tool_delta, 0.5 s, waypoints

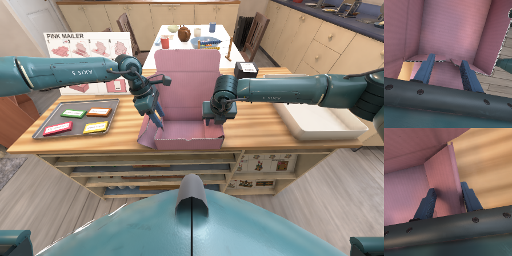R 91 413 403, 0 94 34, 100 0 1, 47. L -123 385 394, 27 96 0, 0 -1 -100, 49. Base. Head 0 48. Camera 1273, 0 74 67, 100 0 0

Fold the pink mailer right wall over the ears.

R492513523499500500483 L495501510499499500501 B500500500
